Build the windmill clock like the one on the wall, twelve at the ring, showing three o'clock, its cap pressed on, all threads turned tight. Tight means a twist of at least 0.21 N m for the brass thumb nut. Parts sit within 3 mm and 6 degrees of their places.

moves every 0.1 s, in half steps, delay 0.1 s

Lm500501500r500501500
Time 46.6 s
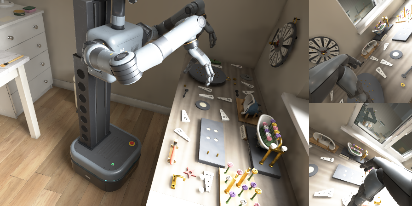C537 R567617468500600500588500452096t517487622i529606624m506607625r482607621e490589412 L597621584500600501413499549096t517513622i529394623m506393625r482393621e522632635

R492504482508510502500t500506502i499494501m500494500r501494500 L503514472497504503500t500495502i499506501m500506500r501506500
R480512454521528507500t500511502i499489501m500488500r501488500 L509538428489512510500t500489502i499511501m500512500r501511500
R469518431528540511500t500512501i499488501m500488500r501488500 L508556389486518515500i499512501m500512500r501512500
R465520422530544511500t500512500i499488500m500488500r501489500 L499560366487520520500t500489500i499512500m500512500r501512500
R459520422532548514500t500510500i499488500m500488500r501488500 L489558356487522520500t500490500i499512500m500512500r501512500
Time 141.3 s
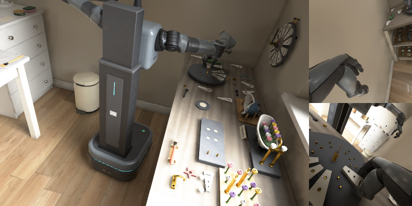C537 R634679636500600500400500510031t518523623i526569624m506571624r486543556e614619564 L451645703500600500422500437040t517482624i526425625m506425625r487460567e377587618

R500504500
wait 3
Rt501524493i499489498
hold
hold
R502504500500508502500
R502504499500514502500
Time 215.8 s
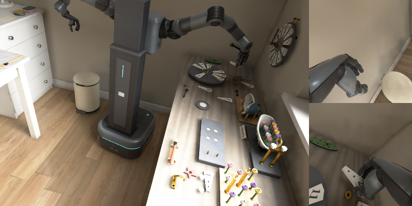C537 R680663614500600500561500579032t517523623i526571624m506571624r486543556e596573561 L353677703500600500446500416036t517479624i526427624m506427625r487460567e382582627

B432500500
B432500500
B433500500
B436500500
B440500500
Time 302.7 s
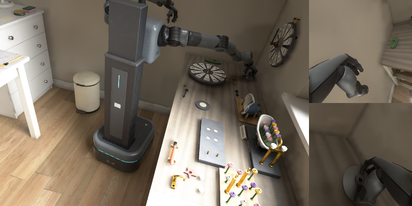C537 R714691627500600500596500527016t517523607i526568608m506544569r487541561e620613572 L551625690500600500427500432041t517482624i526424624m506425625r487460566e441576677

hold
Rm500500497r500501497
hold
R500500500m500500497r500501498
R496492499
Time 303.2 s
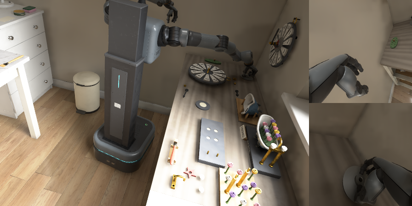C537 R714691627500600500596500527016t517524607i526568609m506544566r487541558e620613572 L551625690500600500427500432041t517482624i526424624m506425625r487460566e441576677

R486472497
R473446494
R447424490
R424414484502498500500
R411412483
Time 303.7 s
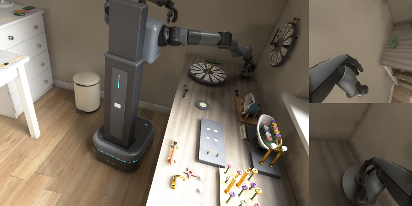C537 R706679625501600500596500527016t517523608i526568609m506544564r487542557e619604562 L551625691500600500427500432041t517482624i526424624m506425625r487460566e441576677

R408412482500498502500
R408412482
R408412482500498502500
R410416483500496502500
R418422483t501505498i500495498m500501499r500501500e458474445
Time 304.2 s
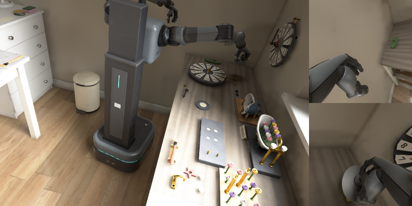C537 R681655620501600500596499529015t517523608i526567609m506544564r487542557e609587540 L551625691500600500426500432041t517482624i526424624m506425625r487460566e441576677

R443444489e472488463
R468470495
R486488499
hold
hold
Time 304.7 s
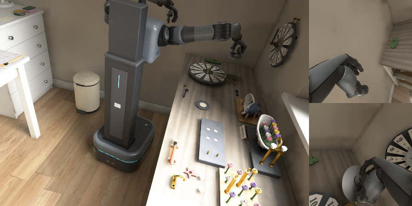C537 R670645618500600500595500530016t517524608i526567609m506545563r486543557e602583531 L551625691500600500427500432041t517482624i526424624m506425625r487460566e441576677

hold
B500500498
B500500492
B500500484
B500500474
R501500496 B500500466
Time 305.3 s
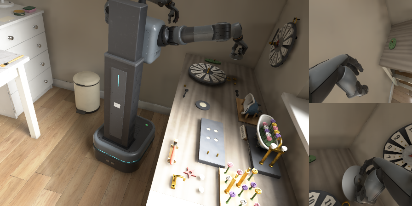C537 R672645611500600500597500526016t517524608i526567609m506545563r486543557e600583527 L556625688500600500424500435041t517482624i526424624m506425625r487460566e445576679

L503500497 B500500459
R501500496 B500500452
B500500446
B500500440
B500500435
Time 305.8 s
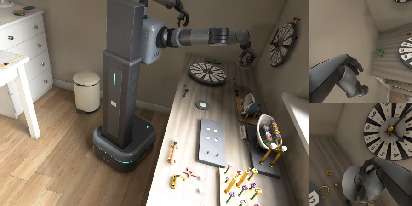C537 R676645580500600500600500510016t517524608i526567609m506545563r486543557e592583511 L574625675500600500414500449041t517482624i526424624m506425625r487460566e461576684

B500500429
R499500498 L500498498 B500500425
B500500421
R499498498 B500500419
B500500418
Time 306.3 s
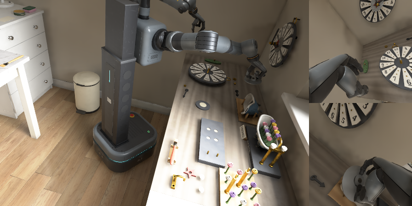C537 R669645521500600500598500479016t517524608i526567609m506545563r486543557e567583480 L602625643500600500403500477041t517482624i526424624m506425625r487460566e500576687

B500500417
B500500416
B500500417
B500500420
B500500423
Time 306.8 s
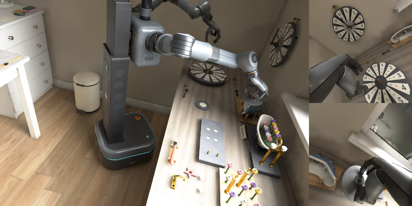C537 R648645473500600500588500453016t517524608i526567609m506545563r486543557e542583464 L618625609500600500400500505041t517482624i526424624m506425625r487460566e528576680

B500500427
B500500431
B500500436
L500500502 B500500441
R501500502 B500500448
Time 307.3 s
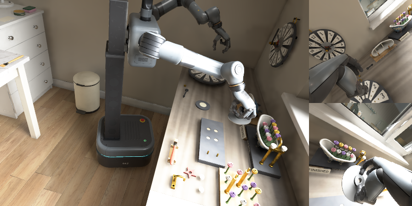C537 R617645434500600500573500431016t517524608i526567609m506545563r486543557e511583453 L623625574500600500405500531041t517482624i526424624m506425625r487460566e556576665

B500500456
B500500464
R501498502 B500500471
L499500504 B500500478
B500500486
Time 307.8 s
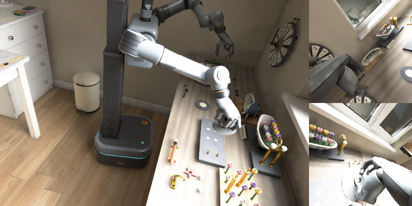C537 R595645416500600500561500421016t517524608i526567609m506545563r486543557e490583451 L622625553500600500411500546041t517482624i526424624m506425625r487460566e572576652

R501498502 L501500502
L501500502
hold
hold
hold
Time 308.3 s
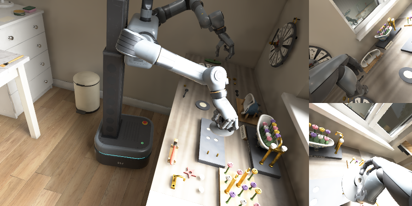C537 R594645416500600500560500420016t517524608i526567609m506545563r486543557e489583451 L622625552500600500411500546041t517482624i526424624m506425625r487460566e573576651

hold
R501500513500498500500 L508500508500502500500
R505500530500496500500 L522500520500504500500
R511498558500492500500 L548500540500506500500
R517498586500488500500 L568500559500510500500
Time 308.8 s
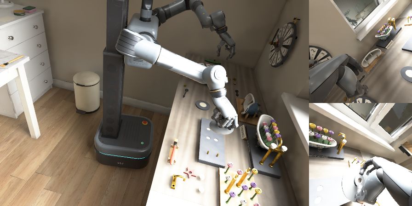C537 R594645420500600500562500422016t517524608i526567609m506545563r486543557e489583451 L625625555500600500412500548041t517482624i526424624m506425625r487460566e572577653

R520500605500486500500 L582500571500514500500
R521502612500486500500 L587500574500514500500
R521502612502486500500 L586498572500512500500e499516514
R521504612502484500500 L576498563500512500500e501512506
R521504612500484500500 L553500545500510500500
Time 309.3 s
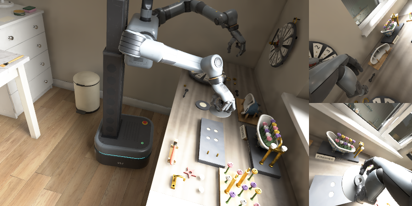C537 R600645449500600500572500430016t517524608i526567609m506545563r486543557e491583450 L648625574500600500419500558041t517482624i526424624m506425625r487460566e572582659

R520504614500484500500 L529500525
R520504614502484500500 L512500511500502498500
R521506612502484500500
R521506612502486500500 L500500500
R521506612502486500500
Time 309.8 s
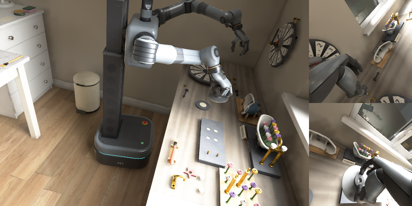C537 R606647483500600500582500443016t517524608i526567609m506545563r486543557e509589446 L654625579500600500421500561041t517482624i526424624m506425625r487460566e572584659

R520508614500484500500e588526500
R520510614500484500500e594522510
R520508614502484499500e598524521
R519508611502484499500
R519510611500484500500
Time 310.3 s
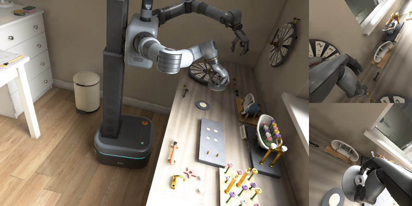C537 R611649510500600500589500454016t517524608i526567609m506545563r486543557e530594448 L654625579500600500421500561041t517482624i526424624m506425625r487460566e572584659

R521510612500486500500
R520512614500486500500
R518512613502484500500e585518565
R518512613502484500500i500495499
R519512611500484498500
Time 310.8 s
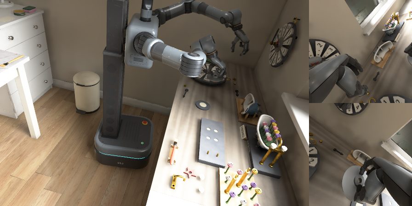C537 R616652541499600500595501467016t517524608i526567609m506545563r486543557e556602462 L654625579500600500421500561041t517482624i526424624m506425625r487460566e572584659

R519512611500484498500
R519514611502484499500e556514585
R519514611502484499500e548508585
R519516611500484500500e542508592
R519516611500484500500e535508597
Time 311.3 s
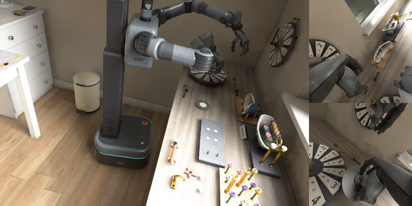C537 R622656572500600500598500482015t517524608i526567609m506545563r486543557e574606484 L654625579500600500421500561041t517482624i526424624m506425625r487460566e572584659

R519516611502484499500
R519516609502486499500
R520516607502486499500
R518518590502486499500e508508580
R513520569500490498500e500506562
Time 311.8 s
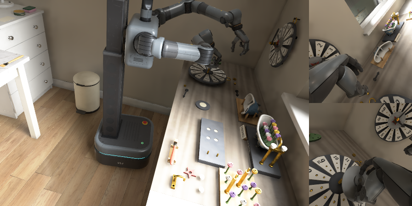C537 R627661602499600500600501496015t517524608i526567609m506545563r486543557e581609511 L654625579500600500421500561041t517482624i526424624m506425625r487460566e572584659

R508514537500494498500e501506537
R504508511e502504511
R502502499
R500502498
hold
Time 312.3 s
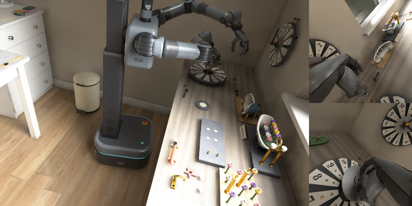C537 R628664609500600500600500499015t517524608i526567609m506545563r486543557e581610520 L654625578500600500421500561041t517482624i526424624m506425625r487460566e572585659

hold
hold
hold
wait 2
R499506496503500503500
R497512493505500503500
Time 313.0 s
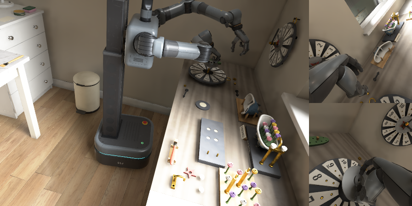C537 R628665609499600501600501499015t517524608i526567609m506545563r486543557e581611519 L654625579500600500421500561041t517482624i526424624m506425625r487460566e572585659

R497522493
R499530498502500500500
R498532500
R498530501
R500524500
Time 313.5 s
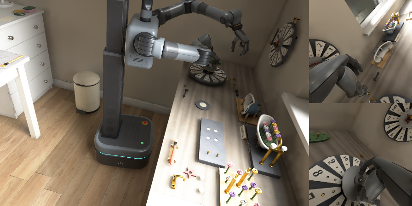C537 R628671608498600503600502499015t517524608i526567609m506545563r486543557e581614518 L654625579500600500421500561041t517482624i526424624m506425625r487460566e572585659

R500516500
R500508498
hold
hold
hold
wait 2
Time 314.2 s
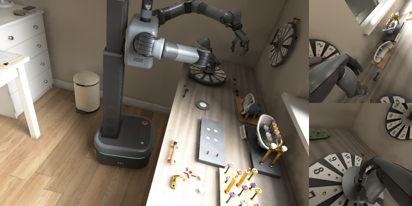C537 R628674608498600503600502499015t517524608i526567609m506545563r486543557e581616518 L654625579500600500421500561041t517482624i526424624m506425625r487460566e572585659

R502500499
hold
R500500498
hold
hold
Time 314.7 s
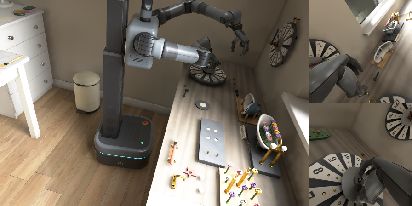C537 R628674608498600503600502499015t517524608i526567609m506545563r486543557e581616518 L654625579500600500421500561041t517482624i526424624m506425625r487460566e572585659

R500508498
R500518498
R500526500
R500526500
R500522500
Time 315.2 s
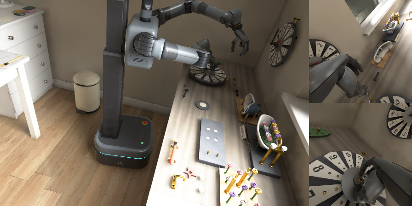C537 R628678608498600503600502499015t517524608i526567609m506545563r486543557e580618518 L654625579500600500421500561041t517482624i526424624m506425625r487460566e572585659

R500516500e501500506
hold
R500514498
hold
hold
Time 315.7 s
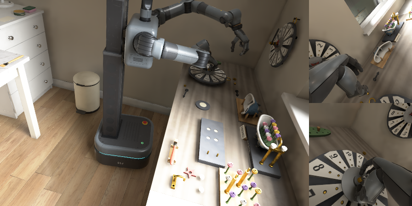C537 R628679608499600503600501499015t517524607i526567609m506545563r486543557e580618518 L653625579500600500421500561041t517482624i526424624m506425625r487460566e572584659

hold
Rt500502499i500497499
Rt500499500i500499500
Ri500501500
Rt500498500i500502500
Rt500497500i500503500 L502500500
Rt500497500i500503500
Rt500495501i500506501m500499504r500499504
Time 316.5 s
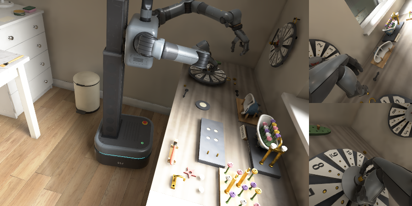C537 R628681608498600503600502499019t517521607i526569608m506545563r486543557e580619518 L654625579500600500421500561041t517482624i526424624m506425625r487460566e572584659

Ri500506501m500498507r500498506
Ri500506501m500499509r500498507
Rr500499505
Ri500503501m500501505r500500504
Rt500501500i500500501
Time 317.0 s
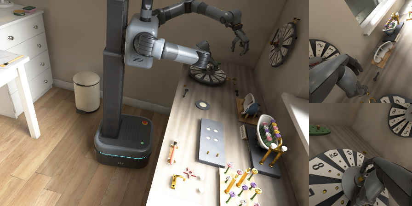C537 R628681608499600503600501499025t517518608i527575608m506543572r487540564e580619518 L654625579500600500421500561041t517482624i526424624m506425625r487460566e572584659

Rt501504499i500496499m500501500r500500499
Rt501505499i500495499m500500497r500500497
R500498502
R500492502t500498501i500502502m500500502r500500502
R500478500t499496501i500503502m500500503
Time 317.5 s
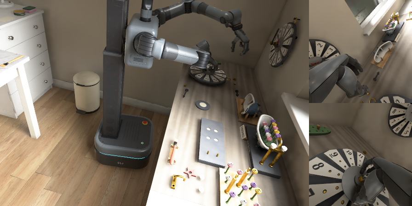C537 R628681608498600503600502499020t518521607i526571608m506544572r487541563e580619519 L654625579500600500421500561041t517482624i526424624m506425625r487460566e572584659

R500458498i500502501
R496442491500504500500t500499500
R491438475500508500500
R485450449500516500500e501476459
R478474419498526500500e498480440
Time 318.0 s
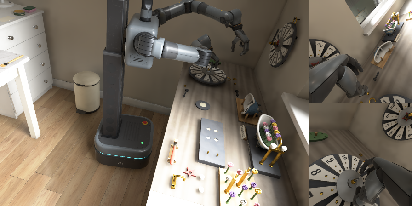C537 R627669605499600503600501496024t517518608i526574609m506544575r487541566e581614515 L654625579500600500421500561041t517482624i526424624m506425625r487460566e572584659

R471492399498532501500
R468498390500534502500
R467500387500536502500
R465502387498538501500e479498425
R465502387498538501500e471494421
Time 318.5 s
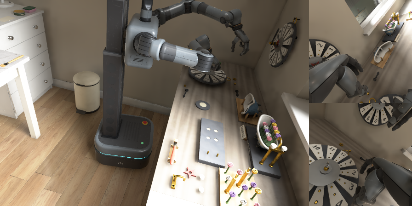C537 R620665579500600503595502468024t517519608i526574609m506544575r487541566e578613495 L654625579500600500421500561041t517482624i526424624m506425625r487460566e572585659

R467502387498536500500e468496425
R467502385498536501500
R467500385498536501500
R465500385498538501500
R465502387498538501500e444490431
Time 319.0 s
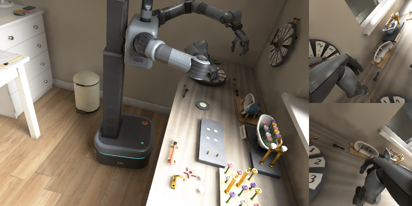C537 R611665548501600503579501438024t517519608i526574609m506544575r487541566e568612474 L654625579500600500421500561041t517482624i526424624m506425625r487460566e572585659

R467502387498536501500e438480430
R467502387498536501500
R468502392500536502500
R471500399500532502500
R474500410498530501500e434502456
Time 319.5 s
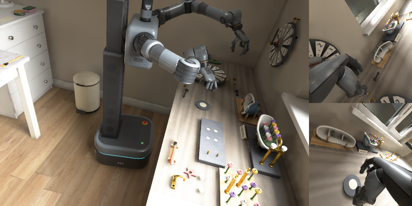C537 R602666518501600502553501415024t517519608i526574609m506544575r487541566e550608456 L654625579500600500421500561041t517482624i526424624m506425625r487460566e572585659

R477500425498526501500e440542465 Le500498502
R479502433498522501500e444560475
R482502436498520500500e449548480
R480500429498522500500e445522481
R474500410498528500500e432482476
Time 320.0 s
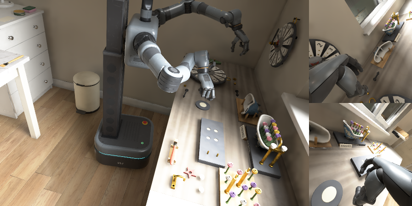C537 R595666497501600502532501405024t517519608i526574609m506544575r487541566e533616447 L654625579500600500421500561041t517482624i526424624m506425625r487460566e572585659

R468500394500534500500
R467498389500536502500
R467498389498536501500
R467498389498536500500
R467498387500536500500
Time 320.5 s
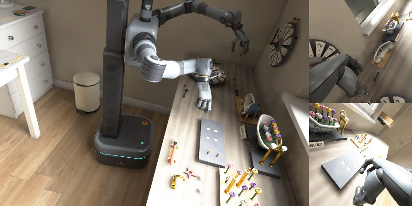C537 R586666467501600501498501400024t517519608i526574609m506544575r487541566e510595445 L654625578500600500421500561041t517482624i526424624m506425625r487460566e572585659

R467496387500536500500
R467498389498534500500
R467500387498536501500
R467498387500536502500
R467498389500536500500
